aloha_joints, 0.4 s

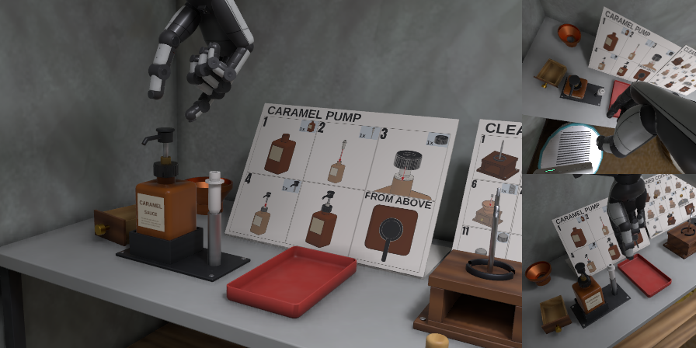R joints 14 -1 85 -37 110 -19, 479 -75 309, -44 26 -86, 74 -43 -52, 29, tips 21 31 177, 21 101 178, 9 62 105, -14 57 94, -30 56 85. Torso joints 395. Camera -331 -547 400, 90 37 -22, 38 -92 2
[0.242, -0.020, 1.483, -0.647, 1.923, -0.335, 0.21, 0.021, 0.031, 0.177, 0.021, 0.101, 0.178, 0.009, 0.062, 0.105, -0.014, 0.057, 0.094, -0.030, 0.056, 0.085, 0.395]

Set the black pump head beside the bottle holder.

[0.243, -0.040, 1.510, -0.439, 1.798, -0.725, 0.21, 0.021, 0.031, 0.177, 0.021, 0.102, 0.178, 0.008, 0.062, 0.105, -0.014, 0.057, 0.094, -0.030, 0.056, 0.085, 0.395]
